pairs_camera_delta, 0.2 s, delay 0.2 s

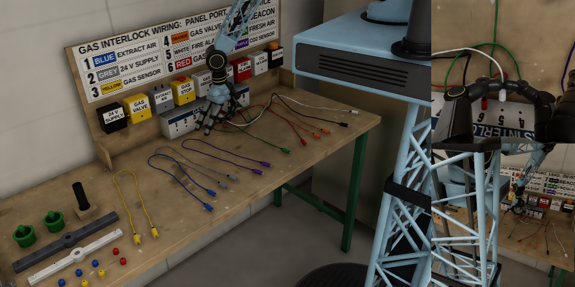R 42 -99 1516, 15 81 56, -75 46 -48, 0, tips 0 -13 157, 30 126 155, 0 9 159, -30 126 155. Base. Camera 757, -9 -85 -53

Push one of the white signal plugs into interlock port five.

position x=-2 y=+1 z=+4 rotation rx=+0.2 ry=+0.0 rz=+0.2 thumb thumb_x=+0 thumb_y=+2 thumb_z=-1 middle middle_x=+0 middle_y=-3 middle_z=-2 ring ring_x=+0 ring_y=+0 ring_z=+0 | base forward=+0 left=+0 turn_left=+0.0
